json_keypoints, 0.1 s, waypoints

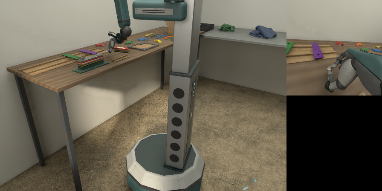R 503 -171 894, 47 21 -86, 55 -83 10, 24, tips 17 19 108, 17 71 109, 6 45 65. Base. Camera -331 1193 1325, 34 -83 -45, -93 -38 -1
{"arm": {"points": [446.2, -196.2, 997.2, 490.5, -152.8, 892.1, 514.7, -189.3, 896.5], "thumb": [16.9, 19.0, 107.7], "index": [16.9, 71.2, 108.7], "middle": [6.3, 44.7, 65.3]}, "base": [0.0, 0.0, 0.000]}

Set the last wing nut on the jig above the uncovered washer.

{"arm": {"points": [453.6, -189.9, 1027.0, 489.7, -153.1, 917.7, 507.7, -175.8, 919.8], "thumb": [16.3, 22.4, 105.8], "index": [17.7, 65.2, 106.9], "middle": [6.3, 44.7, 65.4]}}
